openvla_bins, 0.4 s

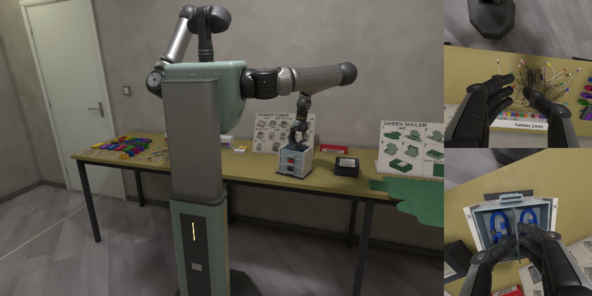R 418 -22 1518, -6 91 41, -78 -30 55, 0, tips 0 -9 144, 23 5 146, 0 6 146, -23 6 146. L -242 -193 1600, 4 94 33, -94 -8 33, 15, tips 0 17 144, 23 -15 146, 0 -16 146, -23 -15 146. Base. Camera 659, -4 -95 -32

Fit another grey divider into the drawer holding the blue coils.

127 142 133 128 128 128 0 128 128 128 128 128 128 128 128 128 128 128 128 128 128 128 128 128 128 32 128 128 128 128 128 128 128 128 128 128 128 128 128 128 128
